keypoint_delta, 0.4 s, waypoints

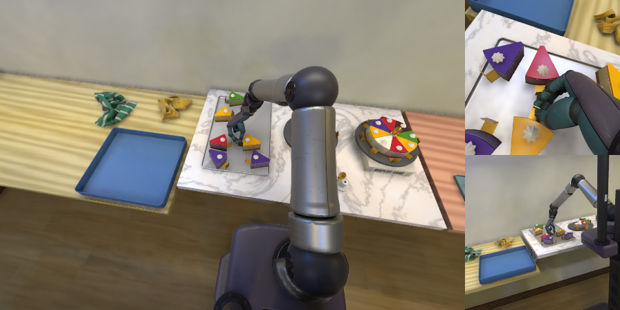R 28 701 518, 19 89 -42, -92 30 24, 0, tips 15 41 124, 23 52 124, 6 54 124, -10 40 60, -21 39 54. Base. Camera 739, 0 85 53, 100 0 0

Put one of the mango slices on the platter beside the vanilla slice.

R548444519507499501507499499t502514494i499493497m500493497r500501497l500501497 B500500500
